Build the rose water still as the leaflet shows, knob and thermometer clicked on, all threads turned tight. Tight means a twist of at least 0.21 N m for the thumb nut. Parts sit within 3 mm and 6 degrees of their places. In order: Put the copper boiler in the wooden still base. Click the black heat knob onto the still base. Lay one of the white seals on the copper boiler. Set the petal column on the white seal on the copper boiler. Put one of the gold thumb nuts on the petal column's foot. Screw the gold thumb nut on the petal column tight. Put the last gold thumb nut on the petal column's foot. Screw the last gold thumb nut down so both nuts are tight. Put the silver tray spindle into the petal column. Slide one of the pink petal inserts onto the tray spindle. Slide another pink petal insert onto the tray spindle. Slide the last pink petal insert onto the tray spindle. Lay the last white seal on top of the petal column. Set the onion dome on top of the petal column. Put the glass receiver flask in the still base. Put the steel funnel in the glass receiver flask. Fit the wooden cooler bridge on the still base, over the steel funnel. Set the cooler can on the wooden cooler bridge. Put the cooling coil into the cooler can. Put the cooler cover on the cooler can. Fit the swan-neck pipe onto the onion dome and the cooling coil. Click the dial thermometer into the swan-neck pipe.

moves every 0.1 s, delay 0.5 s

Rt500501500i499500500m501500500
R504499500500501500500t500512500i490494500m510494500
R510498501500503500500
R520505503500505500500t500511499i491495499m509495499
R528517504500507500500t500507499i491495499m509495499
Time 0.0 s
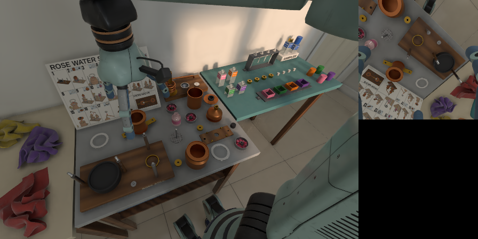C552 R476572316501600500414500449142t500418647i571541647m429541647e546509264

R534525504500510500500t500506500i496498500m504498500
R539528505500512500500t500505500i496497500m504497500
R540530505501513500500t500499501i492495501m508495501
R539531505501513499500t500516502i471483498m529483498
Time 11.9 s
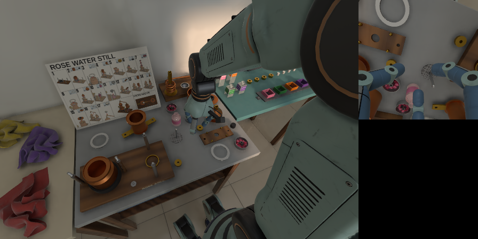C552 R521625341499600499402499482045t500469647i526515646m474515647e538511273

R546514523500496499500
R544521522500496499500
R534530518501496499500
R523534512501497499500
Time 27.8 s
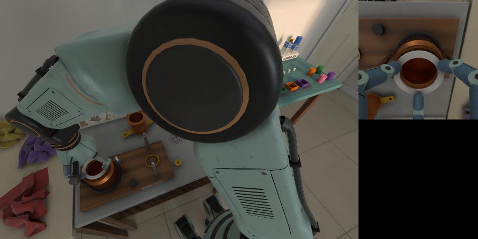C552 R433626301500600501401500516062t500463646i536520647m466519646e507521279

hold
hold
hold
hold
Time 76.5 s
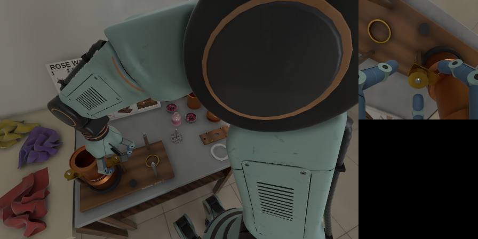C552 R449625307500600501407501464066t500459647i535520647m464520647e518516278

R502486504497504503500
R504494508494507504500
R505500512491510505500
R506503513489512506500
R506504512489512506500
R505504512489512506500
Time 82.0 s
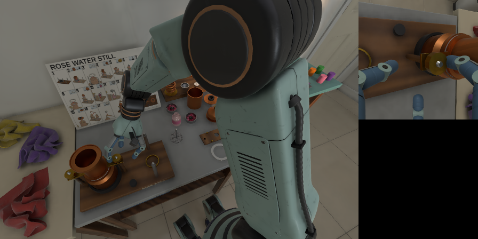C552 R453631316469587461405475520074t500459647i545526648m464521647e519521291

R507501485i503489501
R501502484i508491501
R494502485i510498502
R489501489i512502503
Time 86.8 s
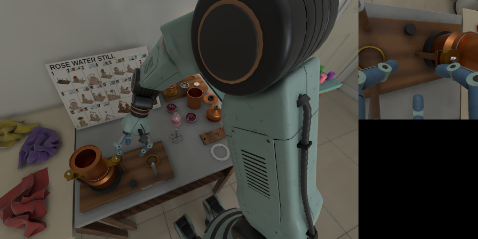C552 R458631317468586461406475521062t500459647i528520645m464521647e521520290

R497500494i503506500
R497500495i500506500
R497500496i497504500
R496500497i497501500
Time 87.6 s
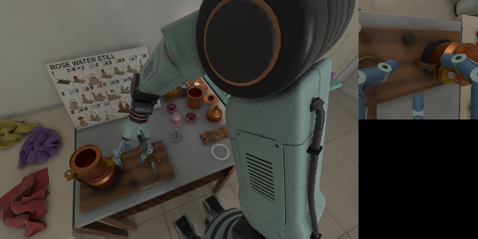C552 R458631312469587461405475520071t500459647i544520647m464521647e522519288

R494500502i494503500
R493501503i494504500
R493501504i493505500
R494500506i492506500
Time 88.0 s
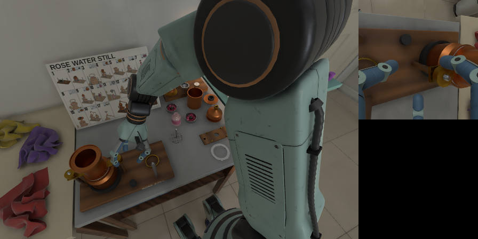C552 R457631311469587461405475520069t500459647i541518647m464521647e521519288

R496500507i491507500
R496500508i489507500
R497500509i487507499
R499500510i484507499
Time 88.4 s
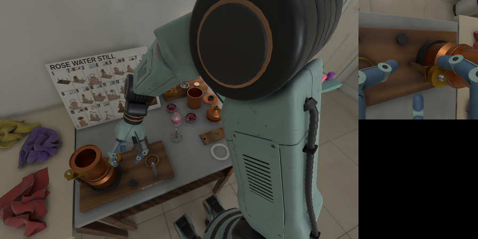C552 R454631311469587461405475520068t500459647i541515646m464521647e520519289

R500499510i482505498
R501499510i479504497
R503500508i485499497
R504500505i495496499
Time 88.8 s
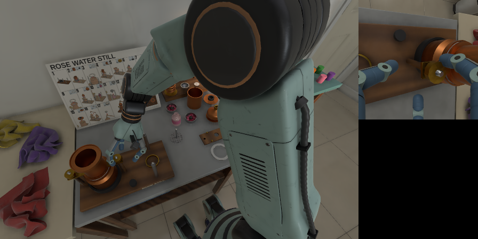C552 R453631313469587461405475519071t500459647i544517647m464521647e519520290

R504500503i507495501
R505500503i510496502
R505500503i508501501
R506500501i508499501
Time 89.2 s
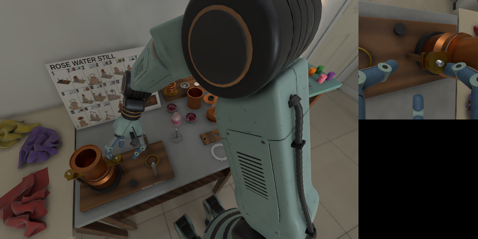C552 R453631316469587461405475520065t500459647i528527646m464521647e519521291

R506500499i507498501
R506500498i507496501
R507500497i508494501
R507500496i509493501
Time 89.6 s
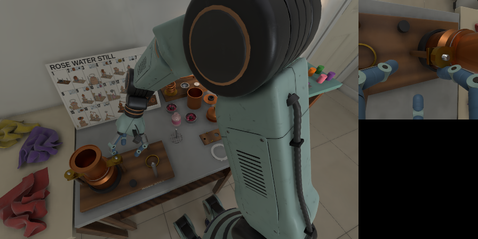C552 R454631318469587461405475521064t500459647i528525646m464521647e519521292

R506500494i510491501
R506500493i511489501
R506500492i512487501
R506501491i514485501
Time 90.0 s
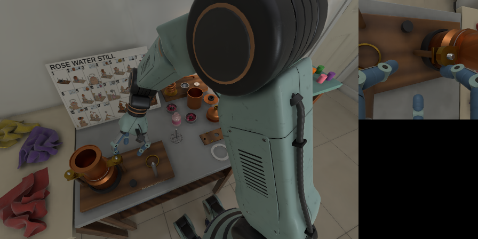C552 R456631318469587461405475521067t500459647i531528646m464521647e520521291

R504501489i517485501
R500500499500500500500i519485501
Ri523487502
Ri523490501
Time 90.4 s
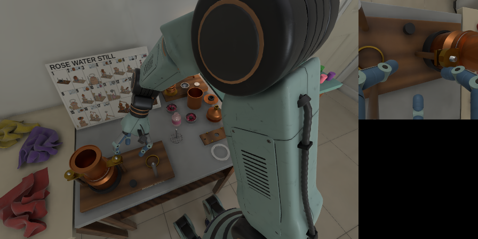C552 R458631317468587461406475522066t500459647i528530646m464521647e522520290

Ri520495501
Ri514502501
Ri505506501
R500500500t500503500i496510501m502499500
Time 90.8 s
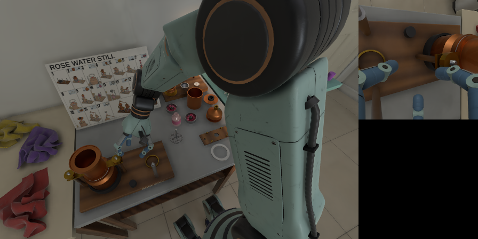C552 R459631317467586462406475524062t500459647i530517645m464521647e522520290

R505498495t500512500i483508501m511494500
R510497488t500512500i483507500
R509493488501499500500t500511500i484503500m510494500
R503489494503497500500i487497500m505497500
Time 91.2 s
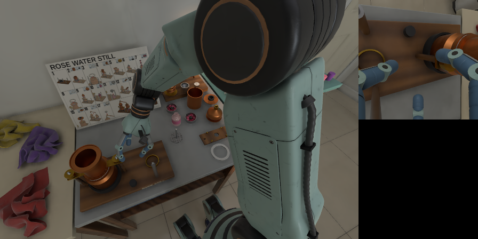C552 R459631317468586461406475523072t500459647i549509646m464521647e522520290

R497489497505494500500t500501500i491497500m501499500
R493491497507490501500t500507498i491496498m509495497
R492493496509488501500t500501500i495498500m501499500
R492493496510487501500t500507498i491495497m509495497
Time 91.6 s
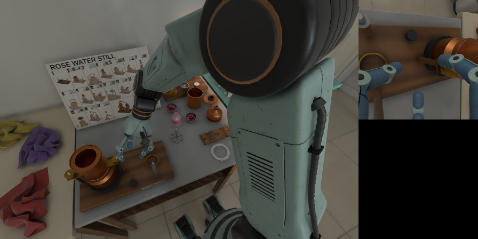C552 R461630314468586461406475522055t500468647i538517647m471517647e523518288

R492494496510487501500t500497501i499499501m497502501
R492496496510486500500
R492497496509486500500
R492497496509486500500
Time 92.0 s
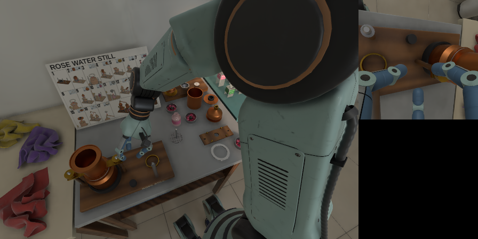C552 R460626312471589466404473509035t500476646i524514646m479512646e526516283

R492497496509486499500
R492498496509486499500
R492499496508486499500
R492499495508486498500
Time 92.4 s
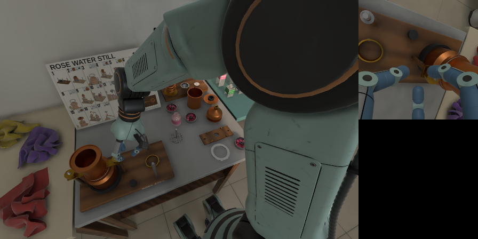C552 R457624311476593473405472488033t500475646i521512646m479512646e526515281

R493501496508487498500
R493502497507488498500
R495505497505491499500
R497509498503494499500
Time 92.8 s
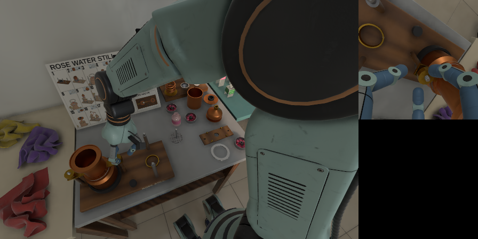C552 R453623309483597483410477462036t500474647i522513647m477513646e525514279

R499508499
hold
hold
R501500500500499500500t500503500i497499500m502499500
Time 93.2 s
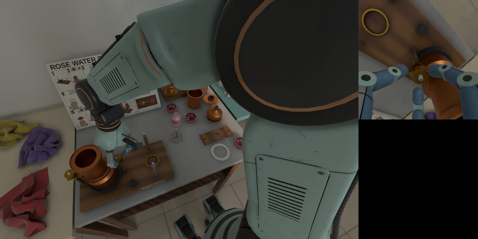C552 R450623308488599490419485444036t500474647i522513647m477513646e523515278

R500500500500498501500t500505500i495497500m504498500
R500500500t500505500
R500500500500500500500t500505500i495497500m504498500
Rt500505500i499499499m504498500
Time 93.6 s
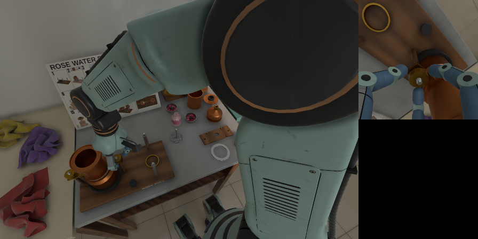C552 R450626307489599492421486441036t500474647i522513647m477513646e522515279

R500500500500501500500t500501500m504498500
Rt500506497i491495496m506496497
R500500500500501500500t500517491i477487487m519488488
Rt500524487i470483480m527484481
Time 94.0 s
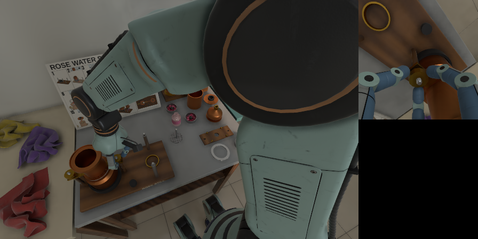C552 R450626307488599491422486439029t500478647i519511647m480512646e522515279

R500500500500501500500t500522488i471484481m526485482
R500500500500506500500i472485482
R500499500500511500500t500521489
R500499500500514500500i472486482
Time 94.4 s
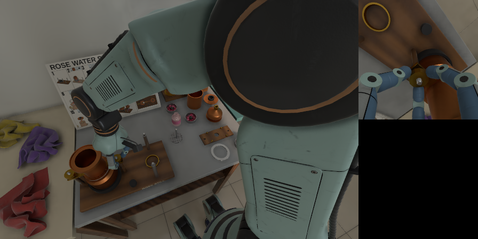C552 R450626307489599492421486440026t500480647i519511647m482511647e522515278

R500499500500516500500t500522488i469486480m527482481
R500499500500517500500t500525486i466485476m529479477
R500499500500516501500t500527483i462485472m531477473
R500499500500515501500t500528482i461485470m532476471
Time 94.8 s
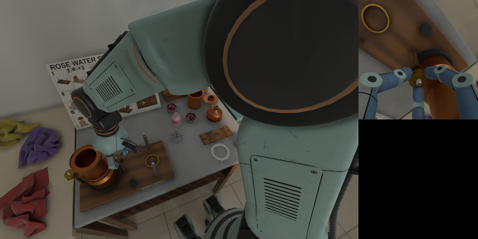C552 R450626307489599492419486443022t500482646i517508646m483511646e522515278

R500499500500514500500
R500499500500513500500i461486471
R500499500500512500500
R500499500500510500500t500527483i460486471m532475471
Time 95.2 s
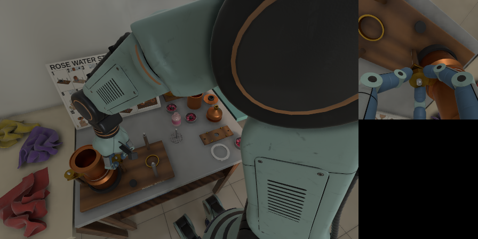C552 R450626307487599495408486463022t500482646i518506646m485512646e523515278

R499499500500506500500
R499499500500503501500
Ri460487471m532474471
hold
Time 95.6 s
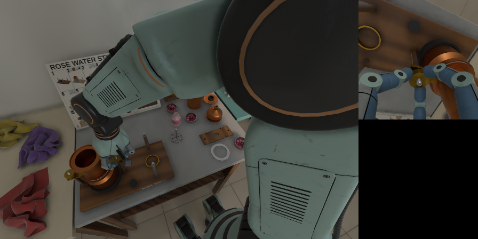C552 R450626307486599498402486483021t500483645i518506646m485512646e524514277

hold
R500499501500497500500t500515493i478491488m519486488
R500499501500492500500t500501500i500499500m501500500
R499499501500487500500t500498500i502500500m499501500
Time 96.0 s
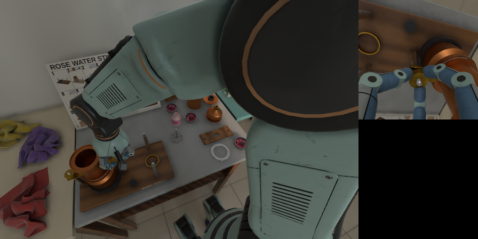C552 R450626307486599499401486493021t500483645i517506646m484512646e524514277

R499500501500484500500t500496500i503501500m497502500
R500500501500483500500i502501499m498502499
R500500501501483500500t500499499
R500500500501483500500
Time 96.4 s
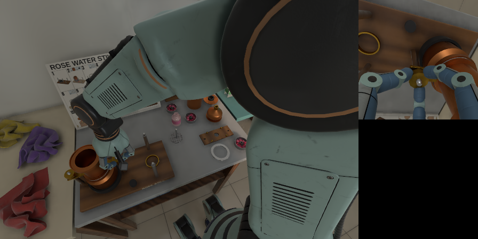C552 R450626307486599499401486491021t500483645i517507646m484512646e524514277

R500501500500482500500
R500501500500482500500
R500500500500484500500t500498501i501502501m499500501
R500500500500490500500m499499501
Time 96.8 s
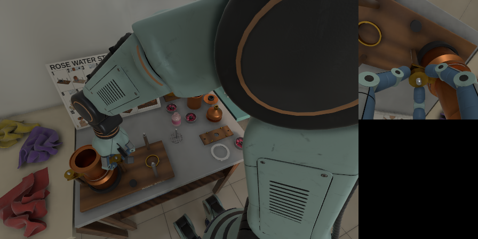C552 R450626307487599495406486470029t500478646i520508646m481513646e523515277

R500500500i501502501m499499501
Rt500498500i501502500m499499500
Rt500499501
Rt500504501i495498500m504497500
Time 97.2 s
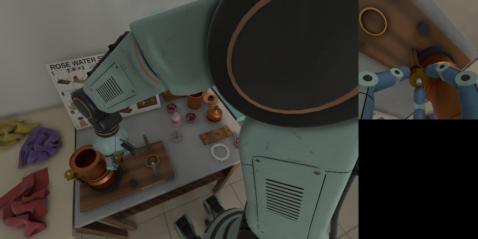C552 R450626307488599493417486446030t500478645i521509646m480514646e522515278

Rt500504500i495498500m504497500
R500500500500501500500t500505500
Rt500505500m499500500
Rt500501500m501499500
Rt500511495i484491492m516490492
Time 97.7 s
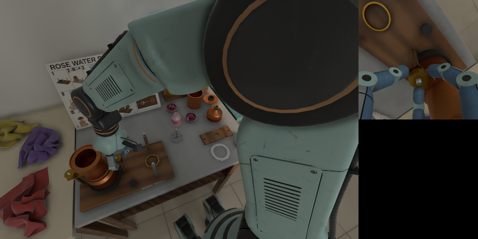C552 R450626307489599492422486439034t500475646i522512647m479513646e522515279

R500500500500501500500t500521488i471484481m529483481
Rt500521488
hold
R500499500500501500500
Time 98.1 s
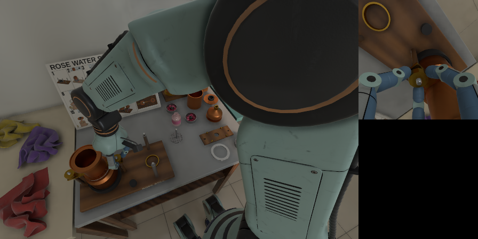C552 R450626307489599492422486439027t500480647i519510647m480512647e522515278

R500499500500502500500
R500499500500506500500
R500499499500511500500
R500499499500514500500
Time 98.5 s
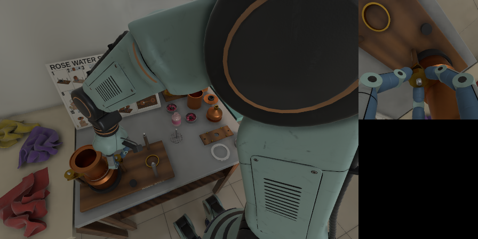C552 R450626307489599492421486440023t500482646i517510646m483511646e522515278

R501499499499515500500t500523487i468484478m529482479
R501499499499517500500t500526485i465484474m531480476
R501500499500516500500t500528482i461483470m533478472
R501499499500512500500
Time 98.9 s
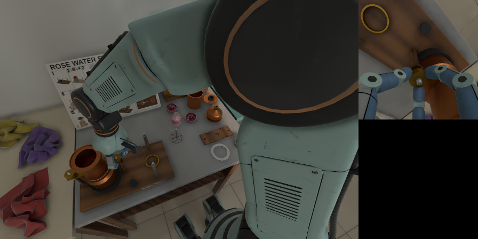C552 R450626307488599493416486448023t500482646i518508646m483511646e522515278

R500499499500508500500
R500499499500506500500
R500499498500505501500
R500499498500505501500
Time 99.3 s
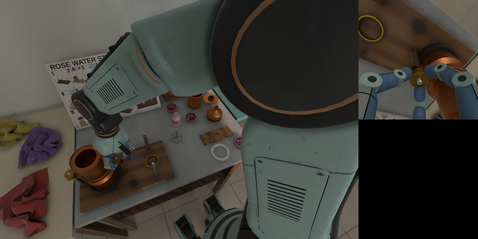C552 R450626307487599495407486465022t500482646i519507646m485511646e523515278

R500499499500505500500
R500499499500505500500i461485470m532478473
R500499499500505500500
R500499499500505500500
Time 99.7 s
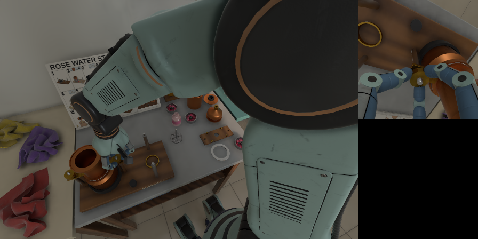C552 R450626307486599497404486477022t500482645i519507646m485511646e523515277

R500499499500505500500
R500499499500504500500
R500499499500504500500
Rt501527483i460485470
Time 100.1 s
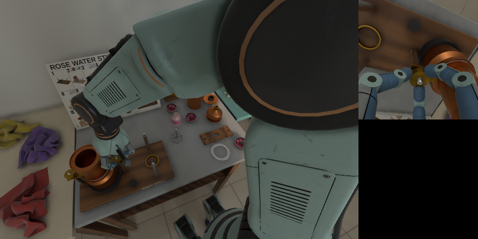C552 R450626307486599498403486482021t500482645i519508646m485510646e524514277

R500499499500503500500
hold
R500499499500502500500
R500499499500502500500
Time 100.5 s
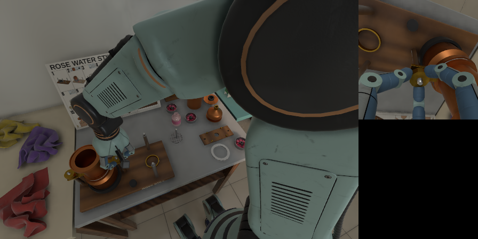C552 R450626307486599498402486488021t500483645i519508646m485510646e524514277

R500499499500502500500
hold
Rt501527483i459486469
hold
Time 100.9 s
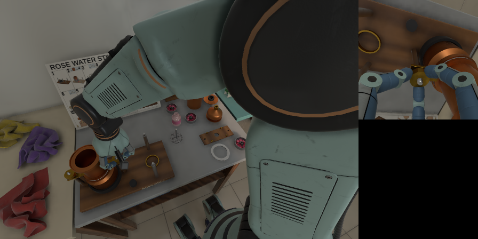C552 R450626307486599499401486491021t500483645i518508646m484510646e524514277

hold
R499499499500497501500t500514493i477491488m518488489
R499499499500493501500t500499500i500499500m501500500
R500499499500488500500t500498500i502501500m499502500
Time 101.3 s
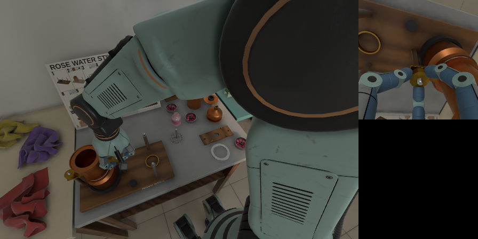C552 R450626307486599499401486492021t500483645i518508646m484510646e524514277

R500500500500485499500t500497500i504502500m498503500
R500500500500483500500t500498499
R500500500500482500500
R500500500500482500500t500499500m500501499
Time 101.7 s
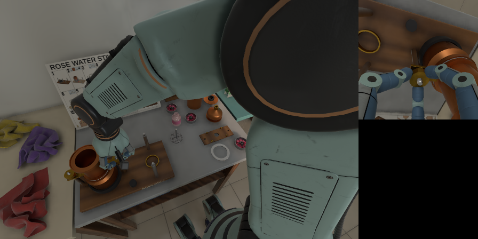C552 R450626307486599499402486489022t500482645i518509647m483509646e524514277

R500500500500483500500
R500500501500483500500
R500500501500484500500
R500500500500490500500t500499501i500501500m499500501
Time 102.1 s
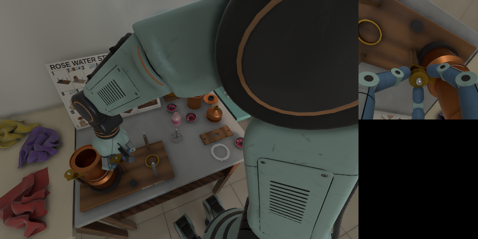C552 R450626307487599495407486467030t500478645i522511647m480512646e523514277

Rt500498501m498500501
R499500500500499500500t500498501i500502500
Ri500501500
R500500500t500499500
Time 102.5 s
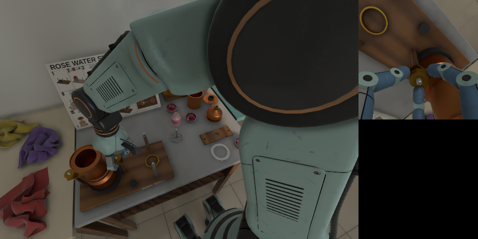C552 R450626307488599492418486444031t500478645i522511647m480512645e522515278

Rt500505500i495498500m504498500
R500500500500501500500t500505500
Ri495498500
Rt500499500i495497500
